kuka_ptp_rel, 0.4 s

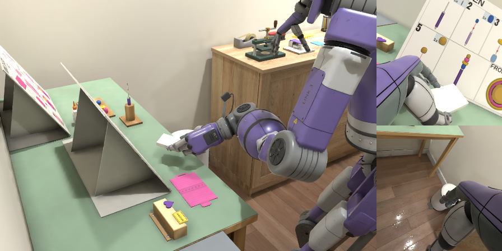R joints -20 48 48 137 64 -93 13, 252 -387 998, -27 1 -96, 96 0 -27, 96, tips 15 -12 123, 21 106 124, 4 106 125, -13 107 122. L joints 27 23 -57 99 135 85 -15, 462 136 838, 85 -15 -50, -16 -99 2, 32, tips 14 -14 124, 15 -77 125, 6 -45 63, -10 -43 56. Torso joints 497. Base. Camera 34 949 1385, 38 -80 -47, -90 -43 -1

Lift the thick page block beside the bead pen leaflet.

R: PTP_REL {A1 0.01, A2 -0.04, A3 0.24, A4 0.19, A5 0.12, A6 -0.13, A7 0.05}
L: PTP_REL {A1 5.77, A2 -9.09, A3 2.48, A4 -13.97, A5 5.44, A6 0.68, A7 -4.25}
L: GRIP(17.3)
L: SET_thumb({thumb_x 1.5, thumb_y -0.9, thumb_z 0.0})
